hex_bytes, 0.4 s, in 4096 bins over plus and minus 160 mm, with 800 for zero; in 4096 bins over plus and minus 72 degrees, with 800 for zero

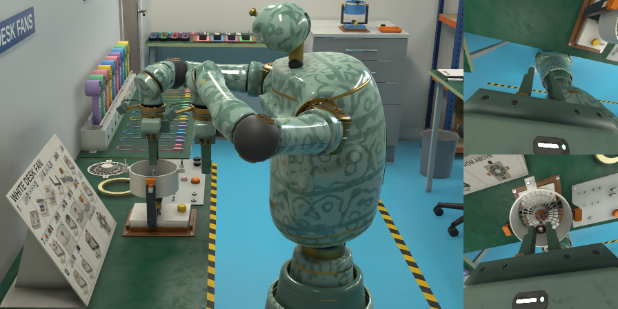R -203 621 1710, 0 100 0, 1 0 100, 21. L -55 566 1512, 1 100 1, 1 -1 100, 26. Base. Camera 807, 0 33 94, 100 -1 0

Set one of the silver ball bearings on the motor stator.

8067FA83D7FA8047F9FFF800800800800800800C33800800800
